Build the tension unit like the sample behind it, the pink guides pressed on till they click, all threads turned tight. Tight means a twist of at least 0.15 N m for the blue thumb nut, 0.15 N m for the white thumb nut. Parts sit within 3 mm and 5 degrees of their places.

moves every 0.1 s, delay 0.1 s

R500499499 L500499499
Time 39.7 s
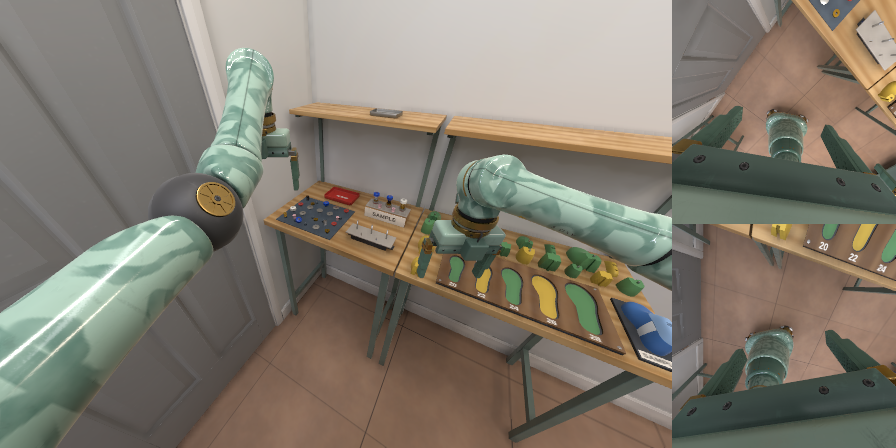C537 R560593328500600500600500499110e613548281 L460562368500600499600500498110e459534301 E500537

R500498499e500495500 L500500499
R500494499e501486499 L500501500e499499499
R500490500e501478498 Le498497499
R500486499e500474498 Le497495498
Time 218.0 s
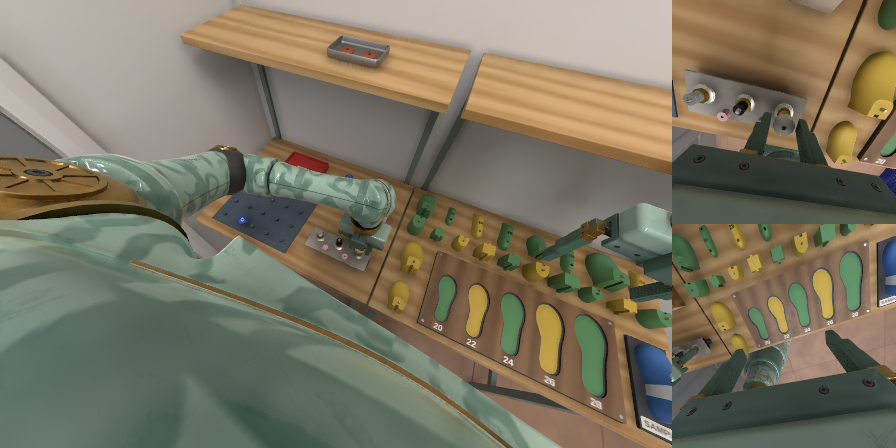C560 R599584276500600500584500446110e627528210 L515637312500600500597500477035e444579327 E532559

L500500499500533500500
L500500499500557500500
L500500499500562500500
L500500499500562500493
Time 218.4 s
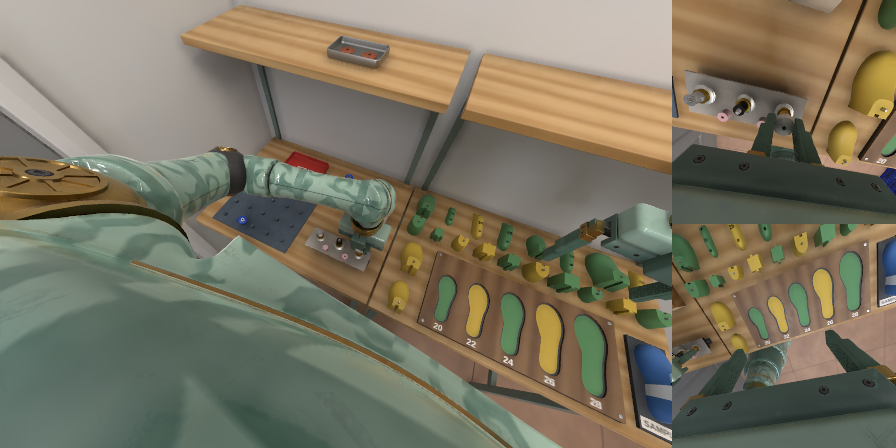C560 R600584276500600500584500446110e628528210 L515637312500600500578500437025e445578328 E532559

L500500499500562500504e499501499
L500500499500562500500
L500500499500562500500
L500500499500562500500
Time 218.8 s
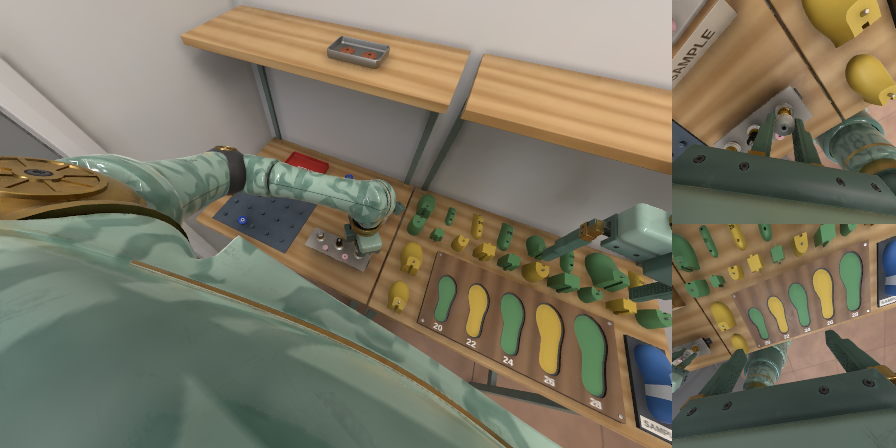C560 R600584277500600500584500446110e628528210 L515637312500600500499500400025e445578328 E532559

L500500499500562500500
L500500499500562500500e500501500
L500500499500561500500
L500500499500561500500
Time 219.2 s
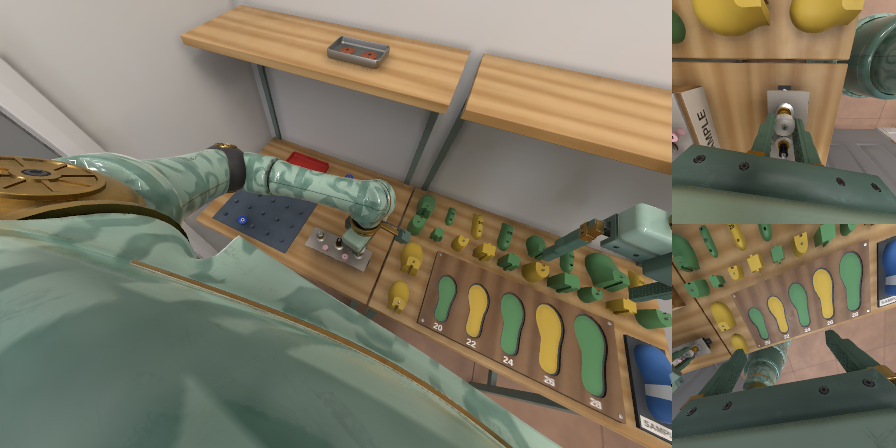C560 R599584276500600500584500446110e628528210 L515637312500600500429500430025e444578329 E532559

L500500499500562500500
L500500499500562500500
L500500499500562500500e500501499
L500500499500562500500
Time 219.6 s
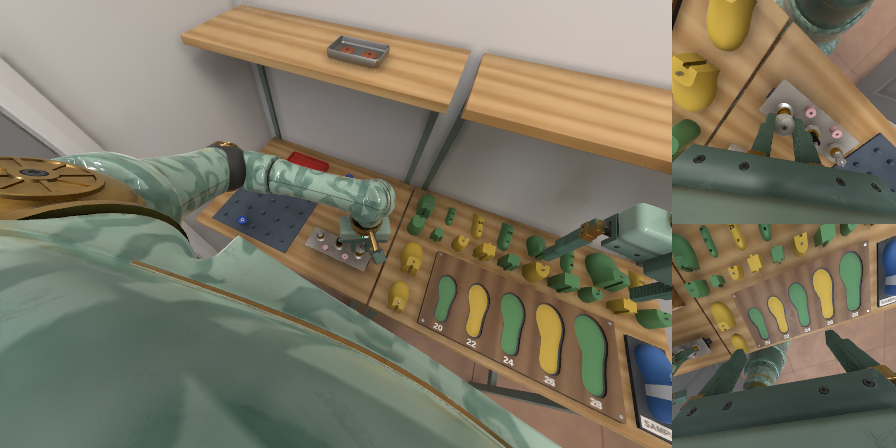C560 R599584276500600500584500446110e628528210 L515637312500600500403500522025e445577329 E532559

L499500499500562500500
L499500499500561500500
L499500499500561500500
L499500499500562500500
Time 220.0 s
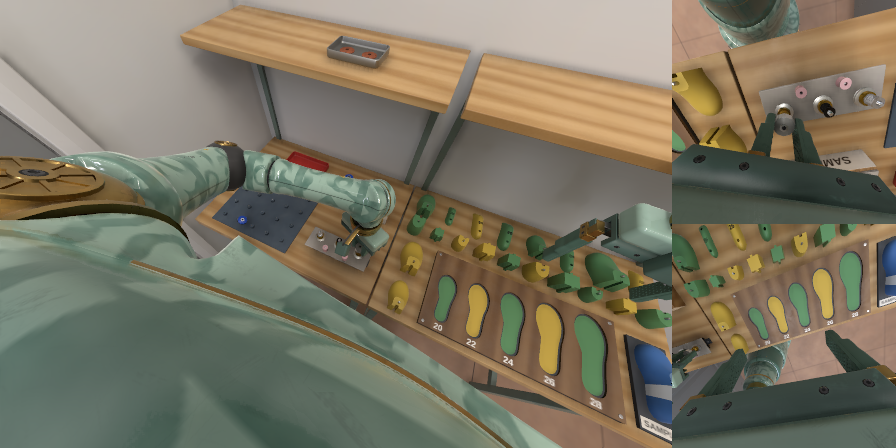C560 R599584276500600500584500446110e627528210 L515637312500600500456500590025e445576330 E532559

L499500499500562500500e501501499
L499500499500562500500
L499500499500558500500
L499500499500537500500
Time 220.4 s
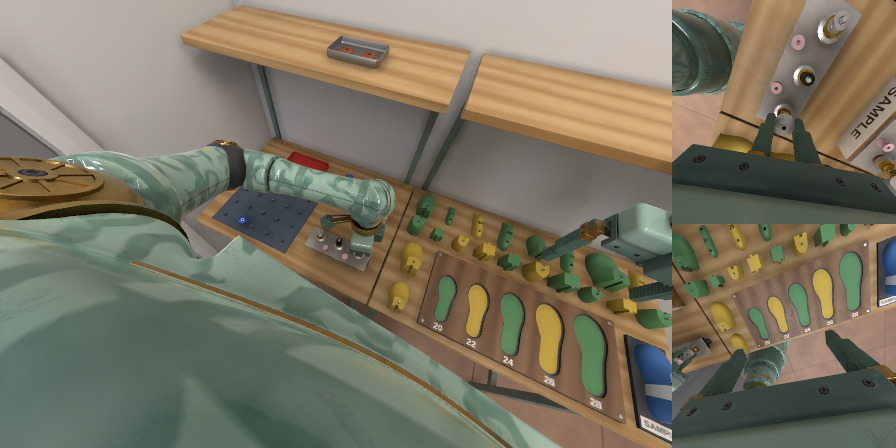C560 R599584276500600500584500446110e627528210 L515637312500600500533500594025e445576329 E532559

L499500499500514500500
hold
hold
L499500499500475501510
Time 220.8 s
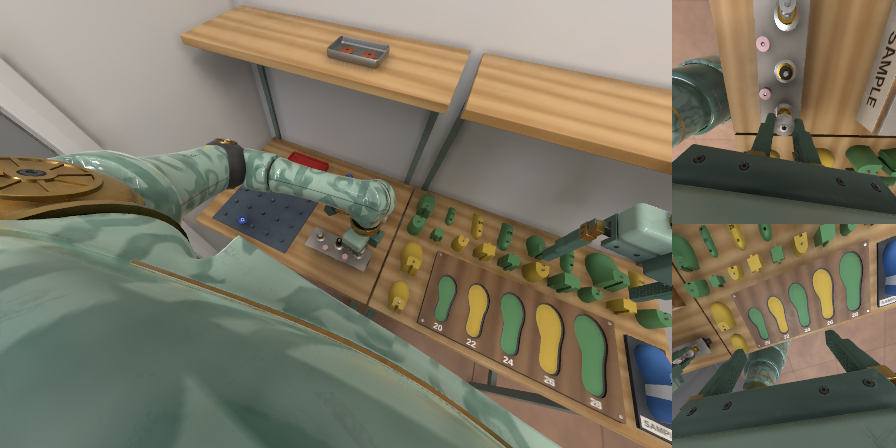C560 R599584276500600500584500446110e627528210 L515637312500600500562500579025e445576330 E532559

L499500499500450501500
L500500500500438500500
L500500500500438500500e499504497
L500499500500438500500
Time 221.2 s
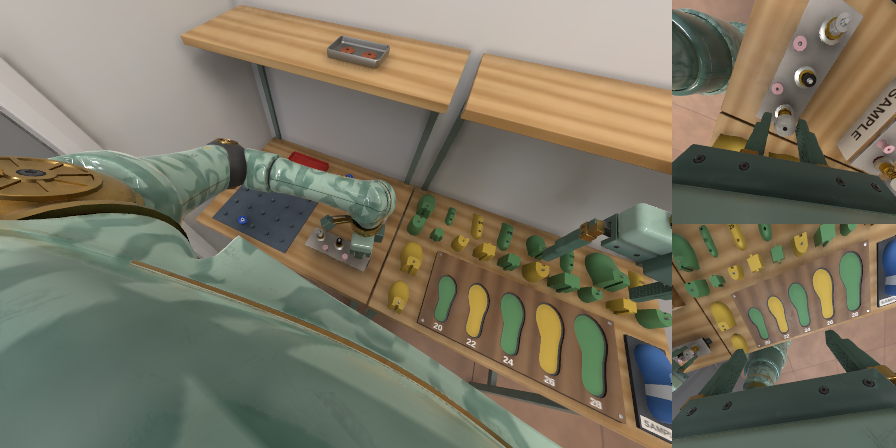C560 R599584277500600500584500446110e628528210 L515637312500600500498500600035e445577329 E532559

L500499500501438500500
L500499500501439500500
L500500500500439500500
L500500500500438500500
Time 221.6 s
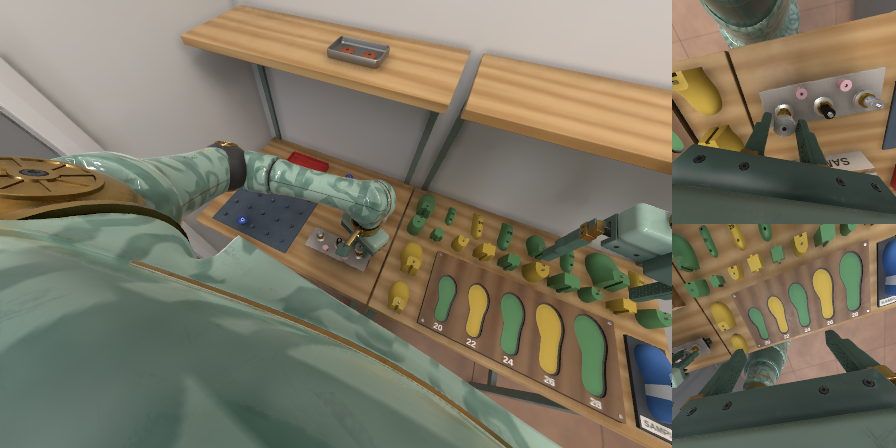C560 R599584277500600500584500446110e628528210 L515637312500600500421500562035e445577329 E532559

L499500500500438500500e499503498
L499499500500438500500
L500500500500438500500
L500500499500439500500
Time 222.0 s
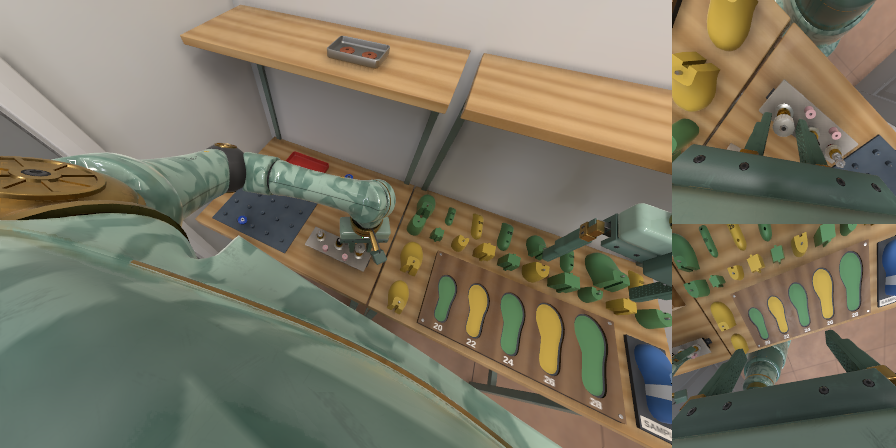C560 R599584276500600500584500446110e628528210 L515637312500600500403500477035e444577329 E532559

L500500499500439500500
L499499500500438500500e500503498
L500500500500438500500
L500500499500438500500
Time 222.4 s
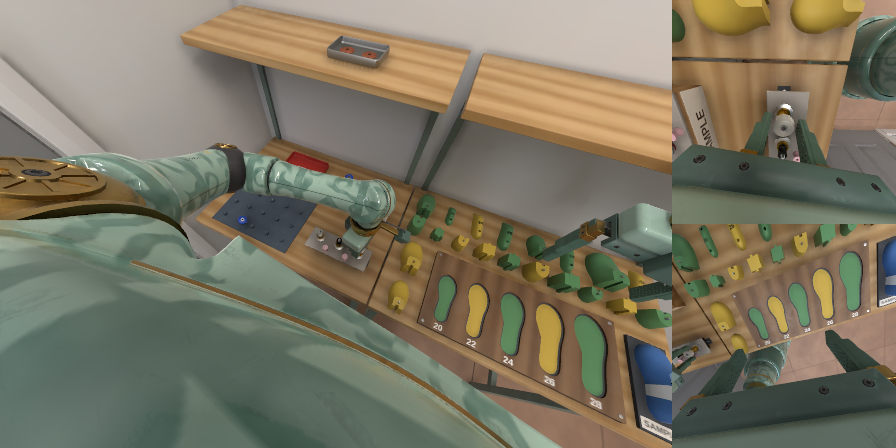C560 R599584276500600500584500446110e627528210 L515637312500600500457500410035e444578328 E532559

L500499500500438500500
L500499500500439500500
L500500500500439500500
L500500500500438500500e499503497
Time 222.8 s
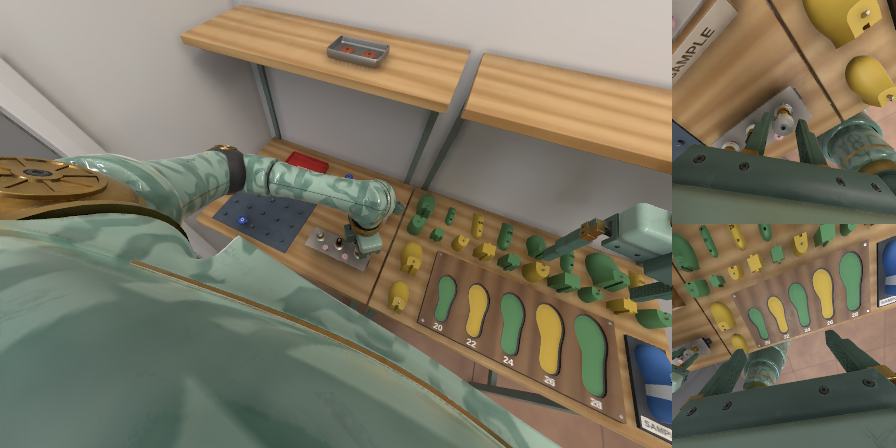C560 R599584276500600500584500446110e628528210 L515637312500600500543500410035e444578328 E532559

L499499500500438500500
L499499499500438500500
L500500499500447500486
L500500500500488500500
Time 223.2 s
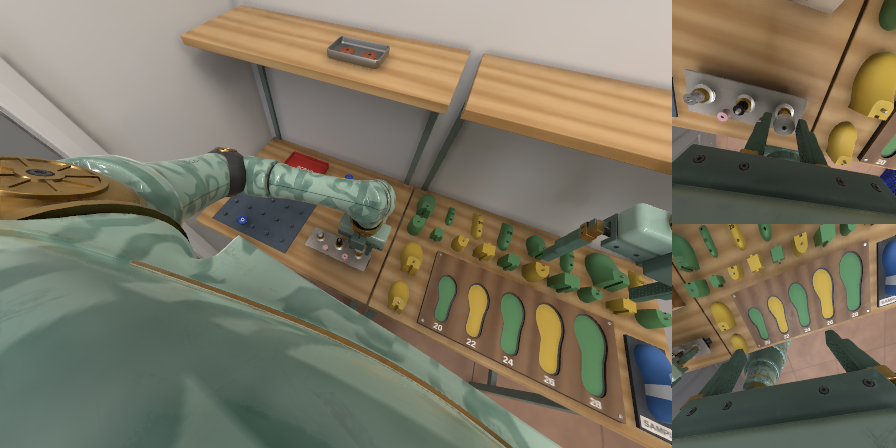C560 R600584277500600500584500446110e628528210 L515637312500600500597500477035e444579328 E532559

L500500500500533500500
L500500499500557500500e499501500
L500500499500561500500
L500500500500561500500
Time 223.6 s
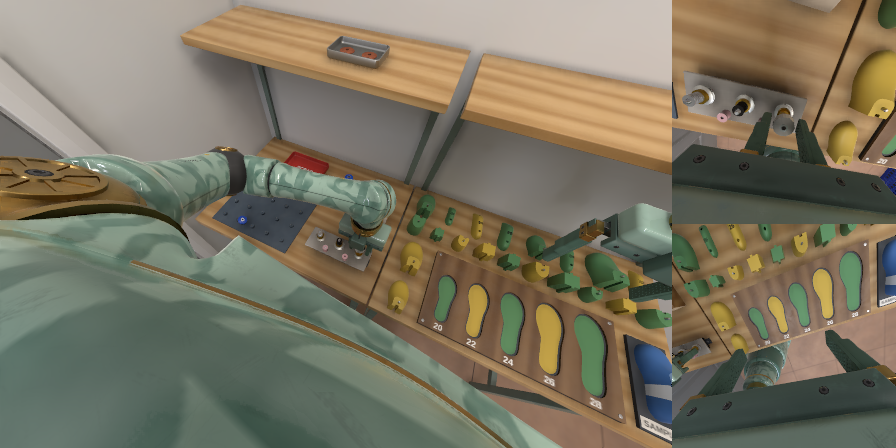C560 R599584276500600500584500446110e628528210 L515637312500600500578500437026e444579328 E532559

L500500500500562500493
L500500500500562500500
L500500499500562500500e500500499
L500500499500561500500
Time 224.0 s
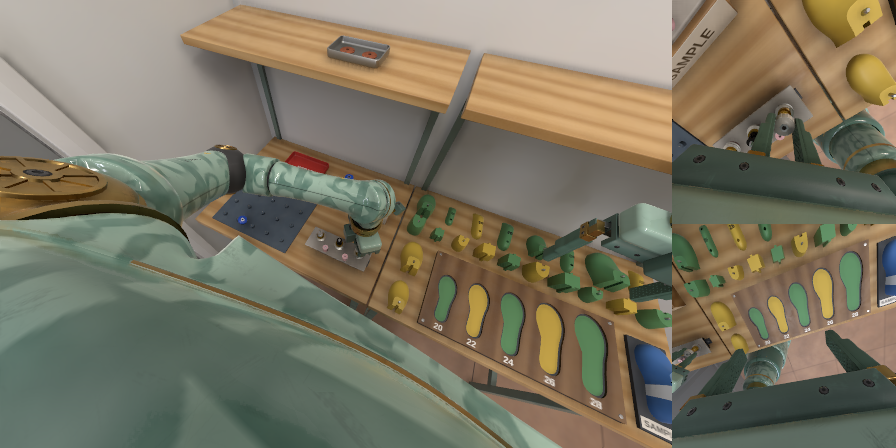C560 R599584276500600500584500446110e628528210 L515637312500600500499500400025e444578328 E532559

L500500499500561500500
L500500499500562500500
L500500499500562501500e501501500
L500500498500562501500
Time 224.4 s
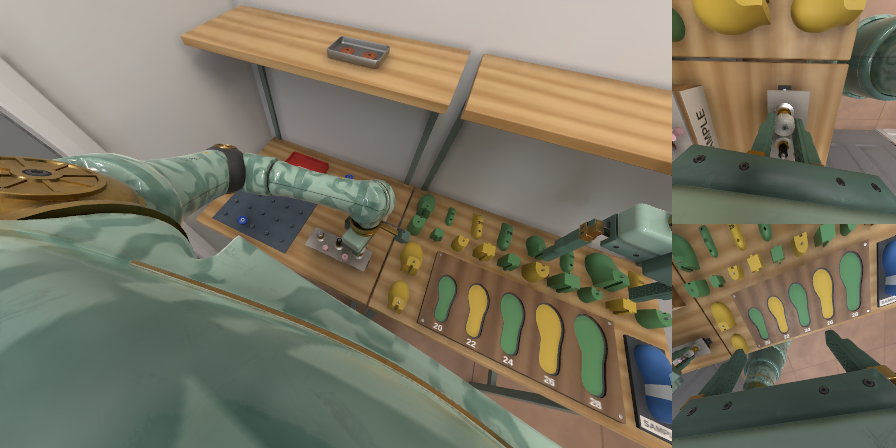C560 R600585276500600500584500446110e628529210 L515637312500600500422500438025e444578328 E532559

L500500498500562500500
L500500498500562500500
L500500498500561500500
L499500498500561500500
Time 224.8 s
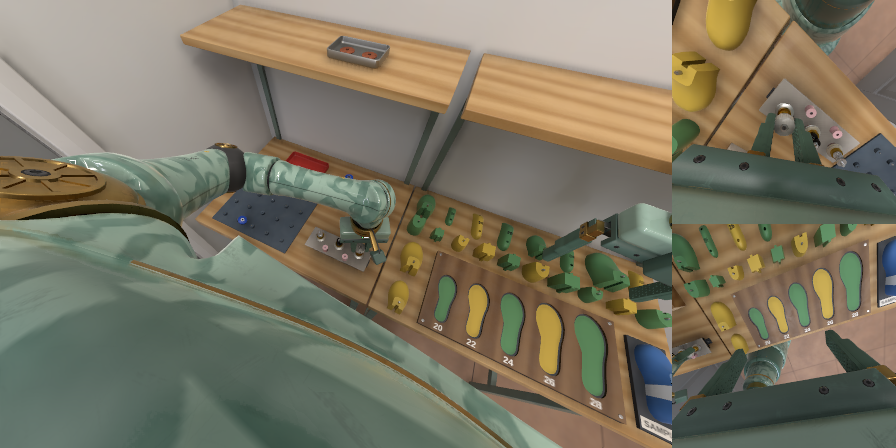C560 R599584276500600500584500446110e628528210 L515637312500600500401500511025e445577329 E532559

L499500498500562500500e500501500
L499500498500562500500
L499500498500562501500
L499500499500562501500
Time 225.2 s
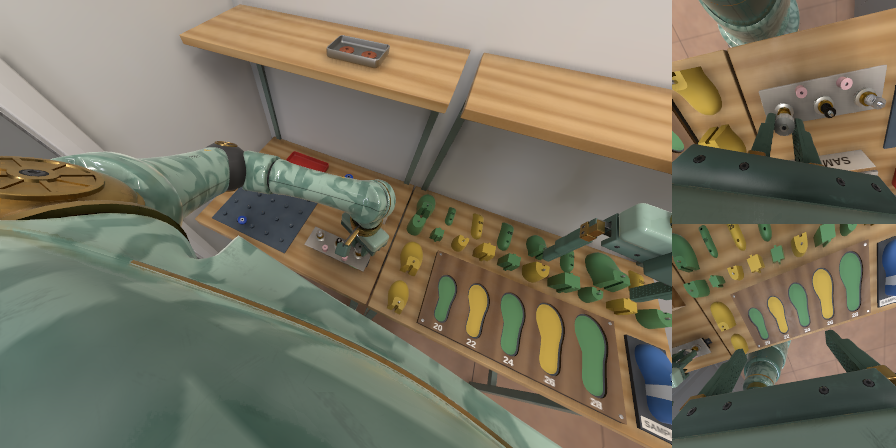C560 R599584276500600500584500446110e627528210 L515637312500600500456500590025e445576329 E532559

L499500499500562501500
L499500499500561501500e500500499
L499500499500557501500
L499500499500537501500
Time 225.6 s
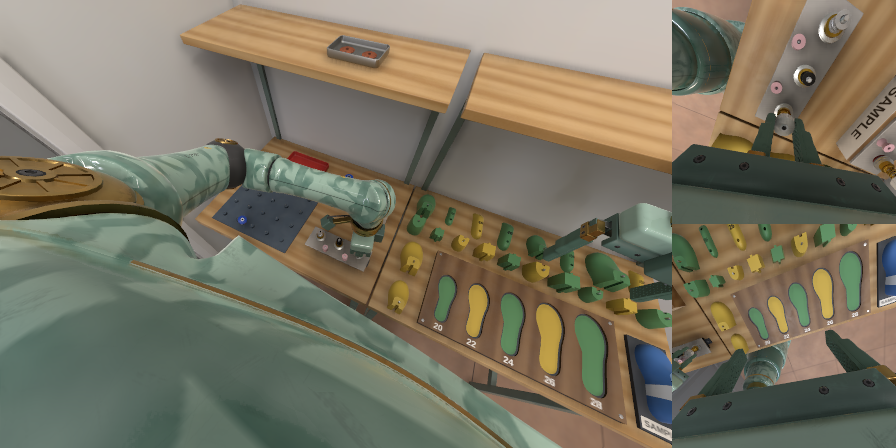C560 R599584276500600500584500446110e627528210 L515637312500600500542500591025e445576329 E532559

L499500499500515501500
hold
hold
L499500500500475500510
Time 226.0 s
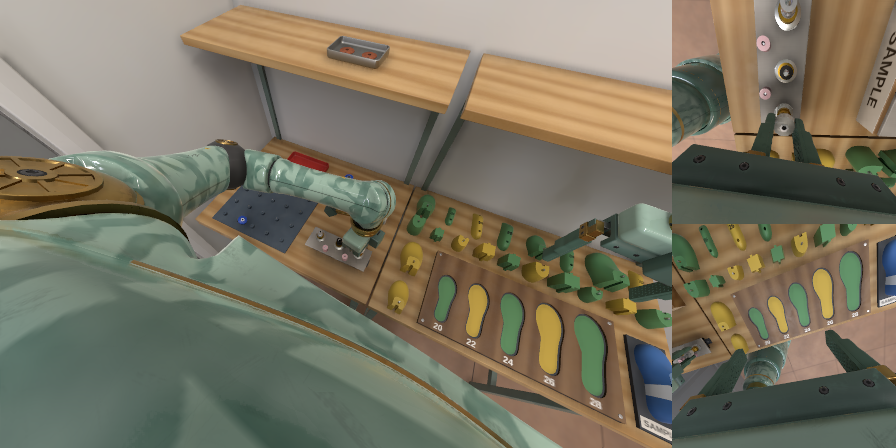C560 R599585276500600500584500446110e627528210 L515637312500600500561500579025e445576330 E532559

L499500500500450500500
L499500500500439500500
L499499500500438500500
L500499500500438500500e500503498
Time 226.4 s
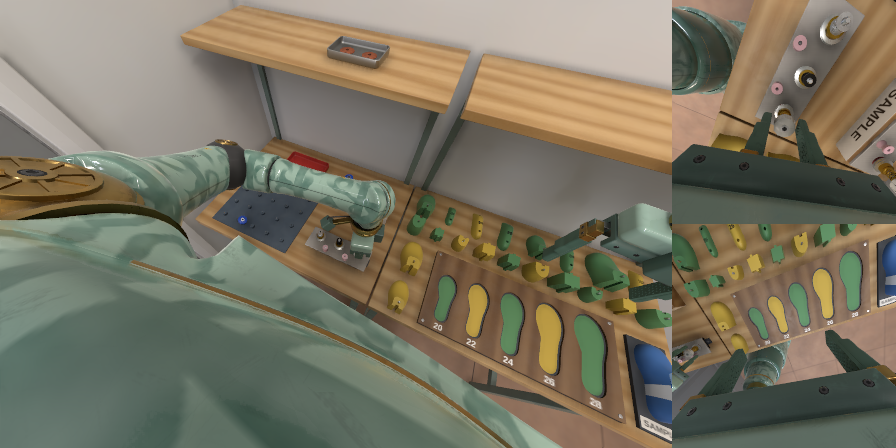C560 R599584277500600500584500446110e628528210 L515638312500600500509500600035e445576330 E532559

L500499500500438500500
L500500499500438500500
L500500500500438500500
L500500500500438500500
